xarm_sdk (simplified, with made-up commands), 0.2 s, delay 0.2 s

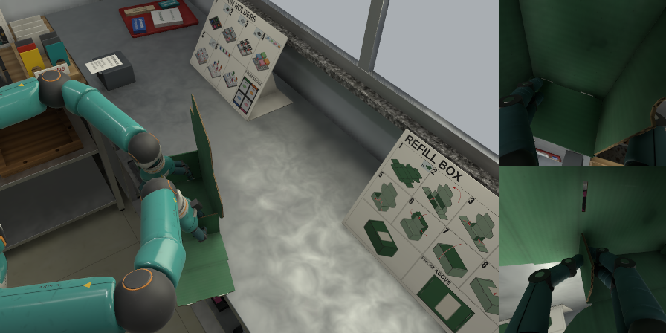R 584 -112 42, 41 10 -91, 15 97 17, 0, tips 0 -5 143, 12 9 147, -12 7 147. L 573 76 35, 23 27 -94, -97 8 -22, 119, tips 0 69 146, 12 -67 147, -12 -68 147. Base. Camera 333 -738 948, 37 59 -72, 84 -54 0
right.set_servo_cartesian([583.8, -112.2, 41.6, 169.2, 22.4, 167.3])
right.set_gripper_position(0)
right.move_thumb(0.0, -5.4, 142.6)
right.move_index(11.5, 8.8, 146.8)
right.move_middle(-11.5, 7.4, 146.6)
left.set_servo_cartesian([572.7, 75.9, 34.9, -166.9, 16.2, -90.9])
left.set_gripper_position(804)
left.move_thumb(0.0, 69.1, 145.8)
left.move_index(11.5, -66.9, 147.1)
left.move_middle(-11.5, -67.6, 146.8)
base.move(0.0, 0.0, 0.0)

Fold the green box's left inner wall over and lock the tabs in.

right.set_servo_cartesian([582.9, -112.4, 29.0, 169.5, 22.0, 167.5])
right.set_gripper_position(1)
right.move_thumb(0.0, 13.3, 131.7)
right.move_index(11.5, -9.7, 137.9)
right.move_middle(-11.5, -8.8, 139.5)
left.set_servo_cartesian([574.8, 81.8, 32.8, -167.7, 14.9, -91.2])
left.set_gripper_position(803)
left.move_thumb(0.0, 68.8, 146.0)
left.move_index(11.5, -66.8, 147.2)
left.move_middle(-11.5, -68.4, 146.6)
